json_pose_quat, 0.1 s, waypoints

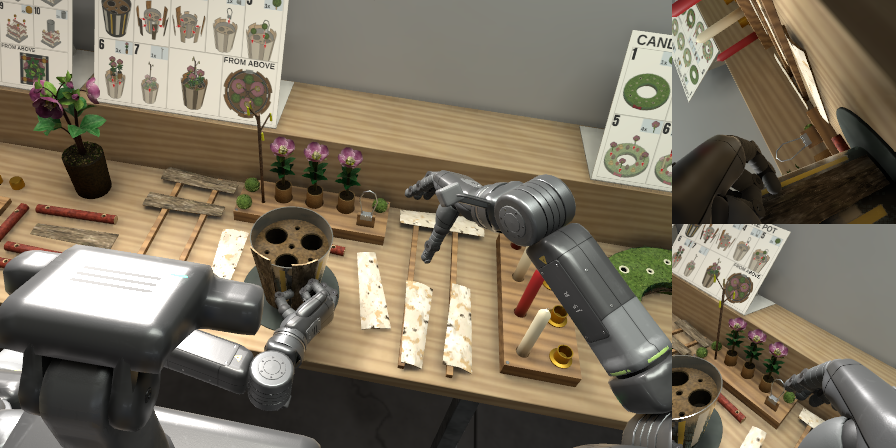R 475 -224 1178, 5 38 -92, 95 28 16, 96, tips 15 -12 123, 21 106 124, 4 106 125, -13 107 122, -28 104 102. L 479 -37 956, 87 47 -14, -48 88 -1, 20, tips 17 -23 107, 17 -71 108, 6 -45 65, -10 -42 57, -22 -41 52. Base. Camera -137 -161 1796, 68 8 -73, 17 -98 6
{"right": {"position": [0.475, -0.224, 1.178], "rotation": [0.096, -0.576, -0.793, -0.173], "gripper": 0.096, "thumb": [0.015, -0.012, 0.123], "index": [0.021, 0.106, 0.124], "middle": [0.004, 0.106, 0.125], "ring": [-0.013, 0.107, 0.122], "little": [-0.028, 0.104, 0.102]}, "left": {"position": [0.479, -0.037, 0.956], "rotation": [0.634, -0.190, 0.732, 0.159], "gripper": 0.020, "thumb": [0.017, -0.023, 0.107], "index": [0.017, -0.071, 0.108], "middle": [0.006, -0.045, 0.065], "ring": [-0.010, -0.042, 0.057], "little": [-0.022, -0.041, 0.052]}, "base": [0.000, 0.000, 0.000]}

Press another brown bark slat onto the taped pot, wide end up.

{"right": {"rotation": [0.095, -0.580, -0.792, -0.169]}, "left": {"position": [0.481, -0.037, 0.954], "rotation": [0.631, -0.191, 0.735, 0.157], "gripper": 0.005, "thumb": [0.017, -0.027, 0.106], "index": [0.018, -0.067, 0.107], "middle": [0.006, -0.045, 0.064]}}
